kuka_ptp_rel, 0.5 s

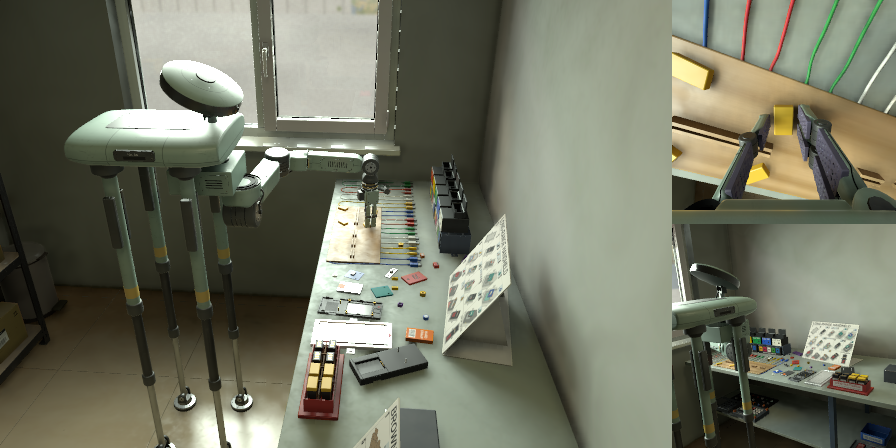R joints -86 96 94 85 83 87 -16, 644 400 803, 0 0 -100, 31 -95 0, 35. Torso joints 609. Base. Camera 639 -1603 1809, -6 89 -46, 100 6 0

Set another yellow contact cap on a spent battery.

PTP_REL {A1 0.06, A2 -0.03, A3 0.04, A4 -0.07, A5 -0.01, A6 0.00, A7 0.04}
GRIP(21.0)
